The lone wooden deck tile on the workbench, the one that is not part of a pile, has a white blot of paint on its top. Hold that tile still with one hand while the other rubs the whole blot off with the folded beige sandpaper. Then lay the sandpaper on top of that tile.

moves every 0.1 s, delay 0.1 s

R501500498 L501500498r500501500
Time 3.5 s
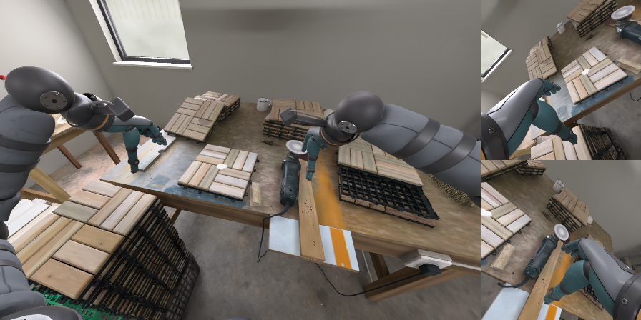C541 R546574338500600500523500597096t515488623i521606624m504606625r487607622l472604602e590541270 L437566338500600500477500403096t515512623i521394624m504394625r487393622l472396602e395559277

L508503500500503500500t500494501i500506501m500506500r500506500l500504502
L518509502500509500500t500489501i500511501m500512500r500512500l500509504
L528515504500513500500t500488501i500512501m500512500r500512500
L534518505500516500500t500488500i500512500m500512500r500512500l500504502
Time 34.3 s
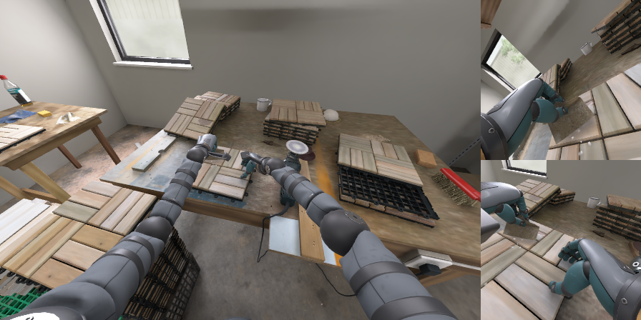C541 R502624380451586516510487599056t515511624i521582625m504582626r487583621l472585609e547573286 L467614407499585552491552415000t516459625i522448626m505453624r488453622l472451609e446594295

L499501522501491500500
L501504516501493500500
L503510507
L503514500
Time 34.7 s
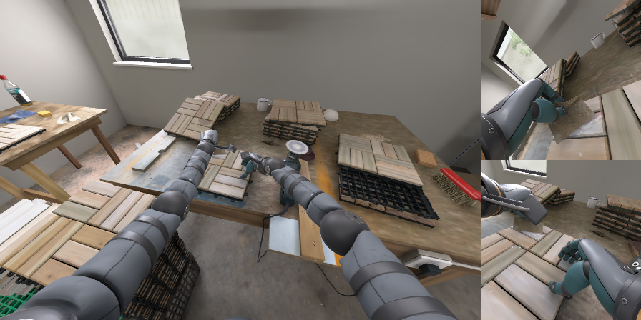C541 R502624380451586517510487599056t515511624i521582625m504582626r488582622l472585609e546573286 L467616417492585552501552415000t516458625i522448626m505453623r488453622l472451609e457581304

L501514495
Rt497499500 L503512491
L504511485
Rr499501500 L504509480
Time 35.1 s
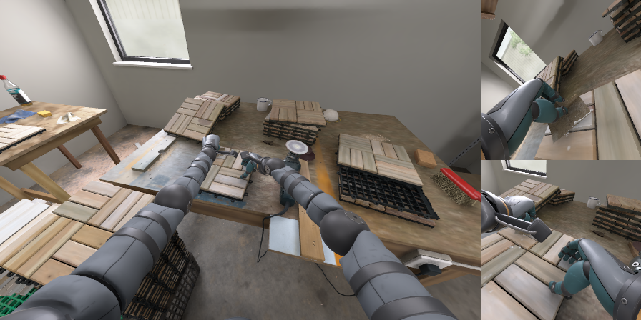C541 R502624380451586517510487599056t515511624i521582625m504582626r488582622l472585609e546573286 L468622416492585552501553415000t516459625i522448626m505453623r488453622l472451609e459577306

L503506475500503500500
L503502472500506500500
L503500468500508501500
Rr499501501 L502500464500511500500
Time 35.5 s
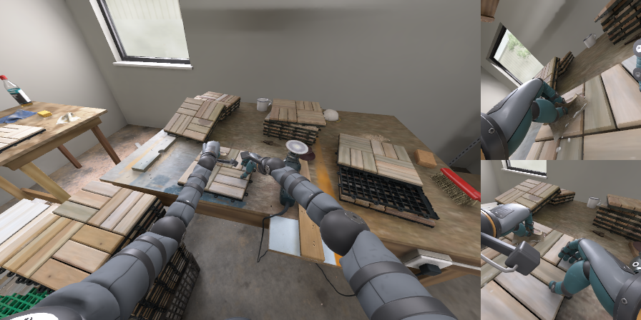C541 R501624380451586516510487599056t515511624i521582625m504582626r488583621l472585609e546573286 L469624405495585553496553415000t516458625i522448626m505453624r488453622l472451609e455594295

L502500462500514500500e460518475
L501501461500514500500e458511476
L500501461500514500500
L499500462499514500500
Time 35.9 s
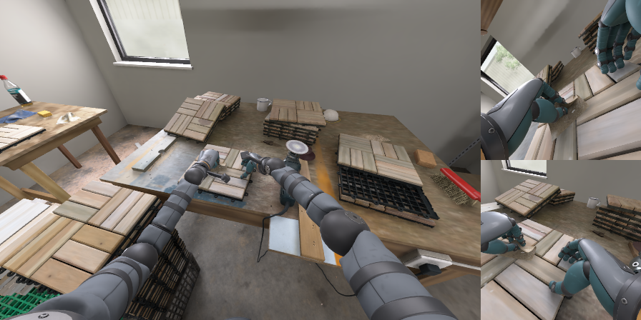C541 R502624380451586517510487599056t515511624i521582625m504582626r487583622l472585609e547573286 L470624391504584553481553417000t516458625i522448626m505453624r488453622l472451609e439604283

L498500470499511500500
Rr499501500 L499501485500506500500
hold
L500500499
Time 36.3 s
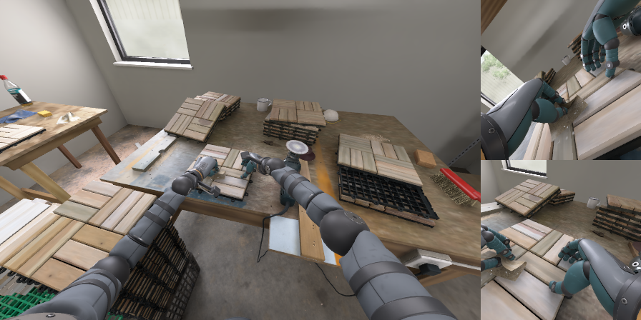C541 R502624380451586517510486599055t515512624i521582625m504582626r487583622l472585609e547573287 L470624379512584552468553421000t516458625i522448626m505453624r488453622l472451609e426603276

L500500499
hold
hold
hold
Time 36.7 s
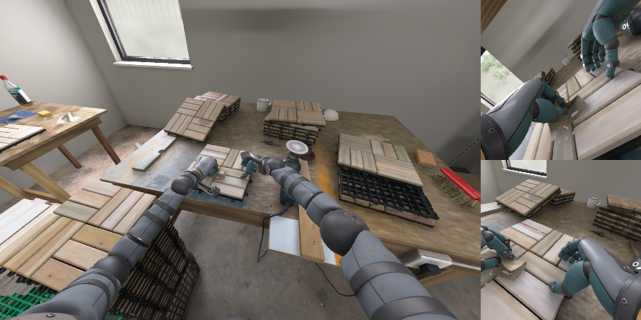C541 R502624380451586517510487599055t515512624i521582625m504582626r487583622l472585609e547573286 L470624379512585552468553421000t516458625i522448626m505453624r488453622l472451609e425603276

hold
hold
hold
Rr500500501
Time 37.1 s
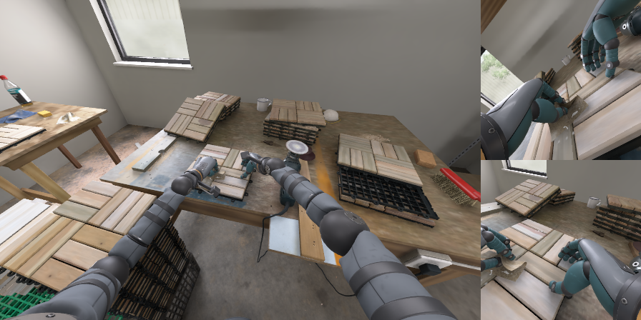C541 R502624380451586517510487599055t515512624i521582625m504582626r487583622l472585609e546573286 L470624379512585552468553421000t516458625i522448626m505453624r488453622l472451609e425603276

Rt498498499
hold
Rr499500500
hold
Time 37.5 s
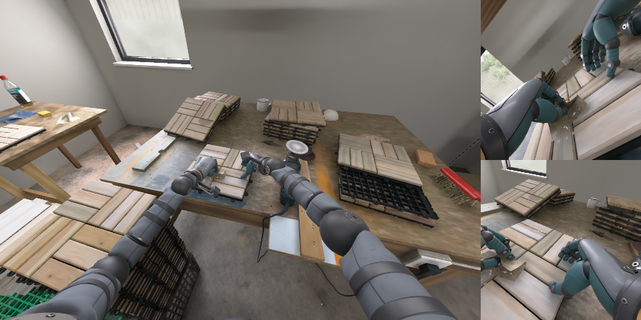C541 R502624380451586517510486599056t515511624i521582625m504582626r488583622l472585609e546573286 L470624379512585552468553421000t516458625i522448626m505453624r488453622l472451609e425603276

hold
hold
Rt498499500
Rt498499501
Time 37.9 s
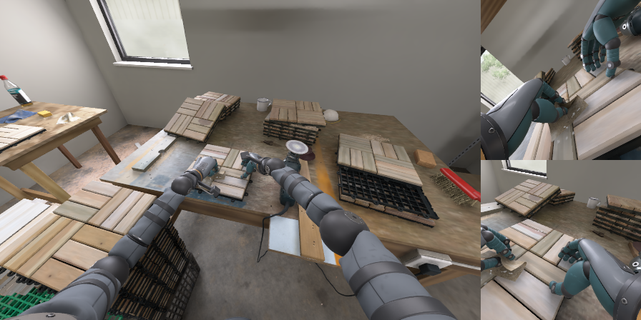C541 R502624380451586517510486599056t515511624i521582625m504582626r488583621l472585609e546573286 L470624379512585552468553421000t516458625i522448626m505453624r488453622l472451609e425603276

hold
hold
hold
Rr499499500
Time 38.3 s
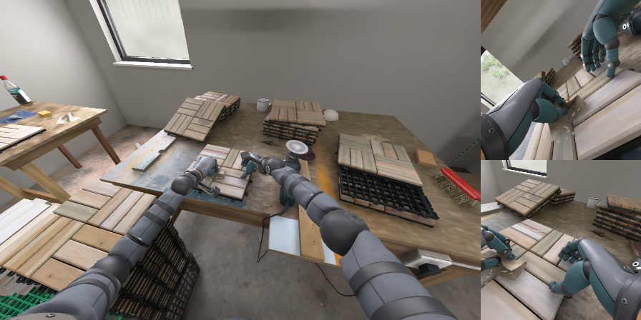C541 R502624380451586516510487599055t515512624i521582625m504582626r487584622l472585609e546573286 L470624379512585552468553421000t516458625i522448626m505453624r488453622l472451609e425603276

hold
L501500496
L503500489
L502500483
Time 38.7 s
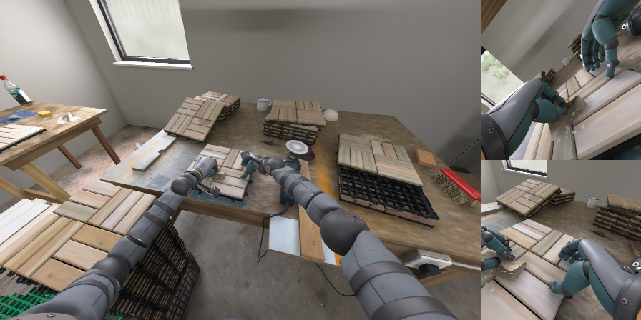C541 R502624380451586516510487599055t515512624i521582625m504582626r487583621l472585609e547573286 L470624378512585552469553421000t516458625i522448626m505453624r488453622l472451609e425603276

Rt499498500 L496500483
Rr500498501 L492500485
L496500486
L501500488
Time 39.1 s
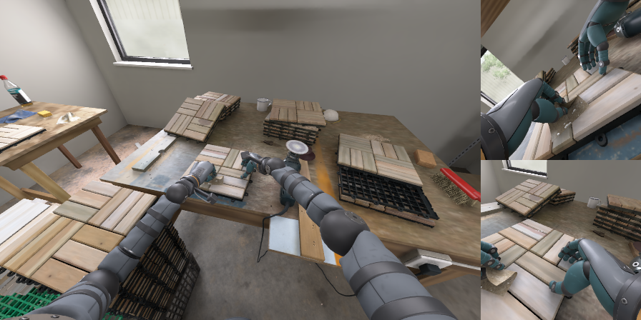C541 R502624380451586516510487599055t515512624i521582625m504582626r488583622l472585609e547573286 L468624371512585552469553421000t516458625i522448626m505453624r488453622l472451609e422605270

hold
hold
Rr499499500 L501500499
hold
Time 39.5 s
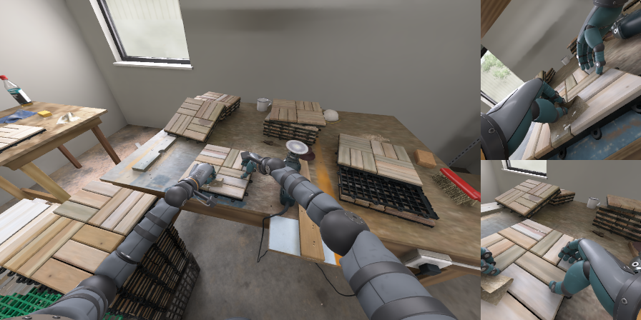C541 R502624380451586517510486599056t515511624i521582625m504582626r488583622l472585609e547573287 L468624369512585552468553421000t516458625i522448626m505453624r488453622l472451609e422605268

hold
hold
Rr499499500
hold
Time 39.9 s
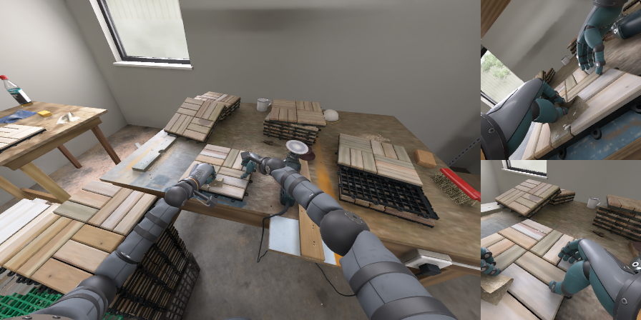C541 R502624380451586517510486599056t515511624i521582625m504582626r488583622l472585609e547573286 L468624369512585552468553421000t516458625i522448626m505453624r488453622l472451609e422605268

hold
hold
hold
Rr499498500
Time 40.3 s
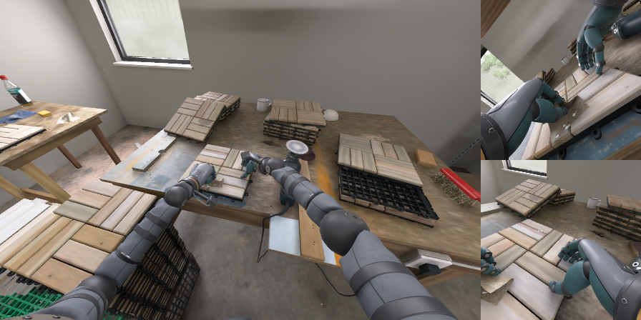C541 R502624380451586516510487599056t515511624i521582625m504582626r488583622l472585609e547573286 L468624369512585552468553421000t516458625i522448626m505453624r488453622l472451609e422605268

Rt499498500
hold
L501496500
L501487500
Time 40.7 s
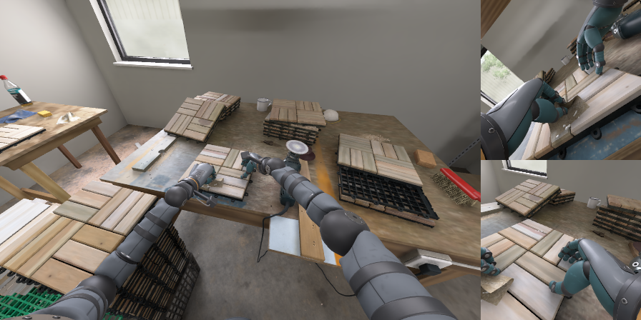C541 R502624380451586516510487599056t515511624i521582625m504582626r487583622l472585609e547573286 L468624369512585552468553421000t516458625i522448626m505453624r488453622l472451609e422605268

L500479502500500500500
L497477506
L494481513
L489489522
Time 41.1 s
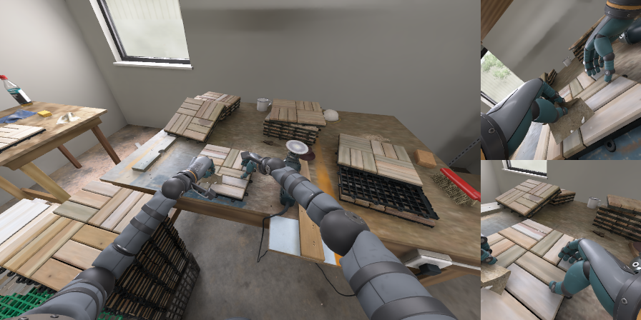C541 R502624380451586516510487599056t515511624i521582625m504582626r487583622l472585609e547573286 L468616371512585552469553421000t516459625i522448626m505453624r488453622l472451609e420603271

Rr499498499 L484496529
L481501532
L483507529
Rt499498500r500499500 L487514522
